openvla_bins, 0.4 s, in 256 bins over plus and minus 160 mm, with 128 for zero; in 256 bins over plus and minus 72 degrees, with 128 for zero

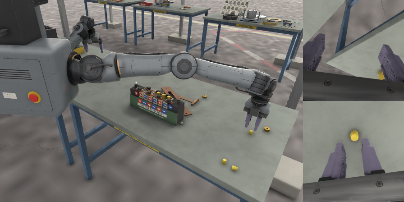R 453 111 989, -1 85 52, 78 33 -53, 29. L -385 -346 1483, 1 61 79, -100 -3 4, 94. Base. Camera 660, 1 -85 -52

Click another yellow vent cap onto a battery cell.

130 130 127 128 128 128 79 128 128 128 128 128 128 255 128 128 128
